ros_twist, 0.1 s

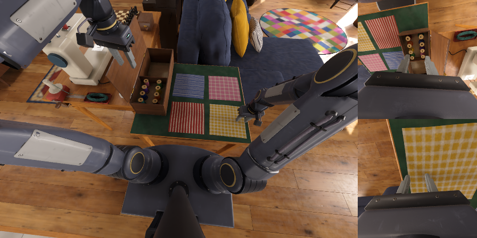R 370 -334 17, 0 0 -100, -1 100 0, 40. L 386 233 353, 9 -2 -100, 21 98 0, 41. Base. Head 6 64. Camera 33 6 656, 43 4 -90, 10 -99 0

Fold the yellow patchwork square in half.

right_twist: {linear: {x: -0.001, y: 0.000, z: -0.013}, angular: {x: 0.00, y: 0.00, z: 0.00}}
right_gripper: {position: 0.040}
left_twist: {linear: {x: 0.000, y: 0.000, z: 0.000}, angular: {x: 0.00, y: 0.00, z: 0.00}}
left_gripper: {position: 0.041}
cmd_vel: {linear: {x: 0.000, y: 0.000}, angular: {z: 0.00}}
head: {pan: 0.00, tilt: 0.00}
